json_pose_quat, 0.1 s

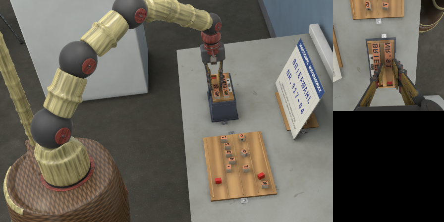R 716 245 124, 0 0 -100, -92 38 0, 26. Camera 6 -1232 1385, 24 73 -64, 90 -41 -13
{"arm": {"position": [0.716, 0.245, 0.124], "rotation": [0.001, 0.555, -0.832, 0.002], "gripper": 0.026}}

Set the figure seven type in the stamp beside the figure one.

{"arm": {"position": [0.716, 0.245, 0.131], "rotation": [0.001, 0.555, -0.832, 0.003]}}
